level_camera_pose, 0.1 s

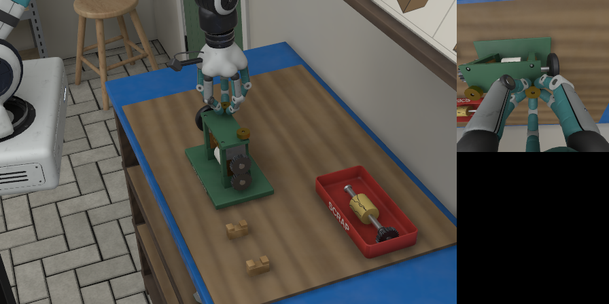R -57 835 1345, 0 100 0, 60 0 80, 22, tips 0 -18 147, 18 -6 146, 11 16 147, -11 16 146, -18 -6 146. Base. Camera 986, -3 58 81, 100 6 0
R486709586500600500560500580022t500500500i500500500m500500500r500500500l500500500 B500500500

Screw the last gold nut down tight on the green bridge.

R486708586500600500589500545007t500513493i483508490m488484489r508484490l516507491
